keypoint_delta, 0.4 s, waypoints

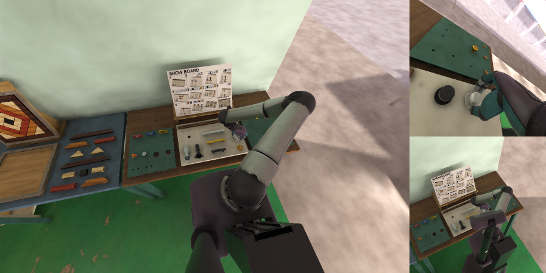R 223 824 478, 0 100 0, 99 0 -12, 35, tips 15 22 124, 23 71 125, 6 72 125, -10 40 63, -22 39 56. Base. Head -12 60. Camera 1752, 0 87 50, 100 0 0

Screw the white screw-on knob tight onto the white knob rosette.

R497499501517501447483501552t500500500i500500500m500500500r500500502l500500502 B500500500
